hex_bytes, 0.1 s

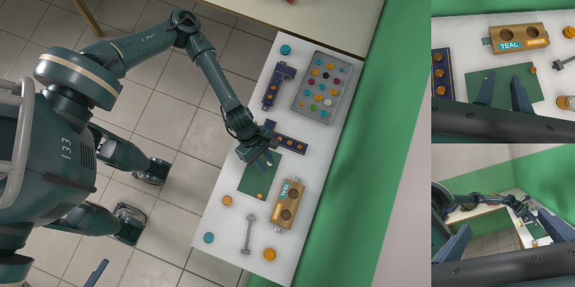R -172 675 -126, 50 8 87, 87 3 -50, 110. L 162 969 159, 46 76 -47, -71 0 -70, 26. Base. Camera 1847, 0 97 23, 100 0 0

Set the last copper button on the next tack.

8008008008008008000008758CF88E7BF810868C46800800800
